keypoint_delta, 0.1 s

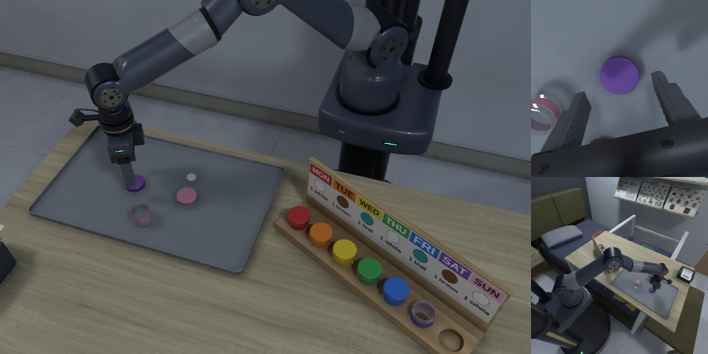R -310 813 775, -1 100 -1, -18 1 98, 64. Base. Camera 871, -1 74 68, 100 1 0

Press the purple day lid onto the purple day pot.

R500523499 B500500500
